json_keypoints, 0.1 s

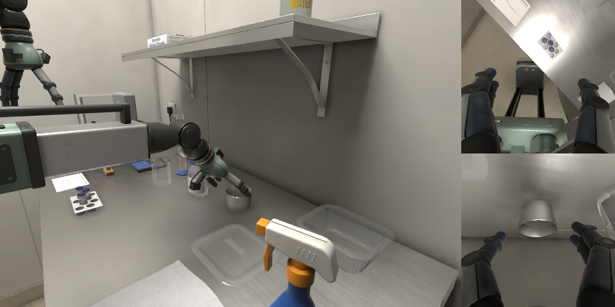R 622 -618 79, 52 -37 -77, 58 81 0, 105, tips 0 -62 146, 12 61 147, -12 61 147. L 549 -103 325, 1 0 -100, 0 -100 0, 126, tips 0 75 145, 12 -74 147, -12 -74 147. Camera -37 -704 397, 94 12 -31, 13 -99 0
{"right": {"points": [560.1, -572.7, 171.6, 585.6, -668.6, 79.5, 658.6, -566.6, 78.9], "thumb": [0.0, -61.9, 145.6], "index": [11.5, 60.6, 146.6], "middle": [-11.5, 60.6, 146.6]}, "left": {"points": [548.6, -102.6, 444.7, 549.3, -175.9, 324.9, 549.3, -29.8, 324.6], "thumb": [0.0, 75.2, 145.4], "index": [11.5, -74.1, 146.5], "middle": [-11.5, -74.1, 146.5]}}

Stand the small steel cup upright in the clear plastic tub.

{"right": {"points": [578.5, -585.2, 148.0, 604.4, -681.2, 56.1, 677.3, -578.9, 55.5], "thumb": [0.0, -62.2, 145.5], "index": [11.5, 61.0, 146.5], "middle": [-11.5, 61.0, 146.5]}, "left": {"points": [548.5, -102.5, 444.8, 549.2, -175.8, 325.0, 549.2, -29.7, 324.6]}}
